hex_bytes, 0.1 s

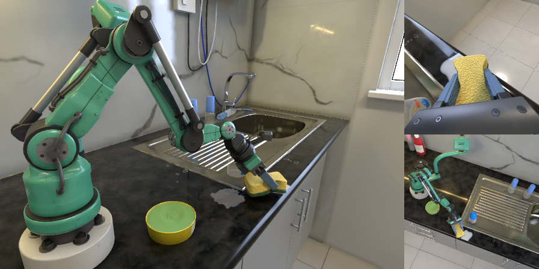R 171 298 537, 66 74 11, 16 0 -99, 41. Camera 342, 1 32 95, 100 -2 0

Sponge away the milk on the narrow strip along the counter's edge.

7E07DD85C8168007E67CF
